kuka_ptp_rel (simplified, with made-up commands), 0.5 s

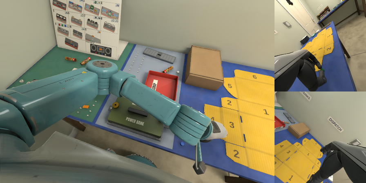R joints -8 75 76 125 95 -112 22, 314 -453 313, 0 0 -100, 100 0 0, 96, tips 15 -12 123, 21 106 124, 4 106 125. L joints 73 -2 -93 112 31 -71 56, 312 -180 32, 2 -10 -100, -50 86 -9, 1, tips 17 -34 107, 18 -56 109, 7 -45 62. Torso joints 251. Base. Head 18 57. Camera 158 22 470, 52 17 -84, 31 -95 0

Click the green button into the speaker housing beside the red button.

L: PTP_REL {A1 5.29, A2 14.51, A3 7.16, A4 13.03, A5 8.95, A6 -2.39, A7 -2.49}
L: GRIP(0.4)
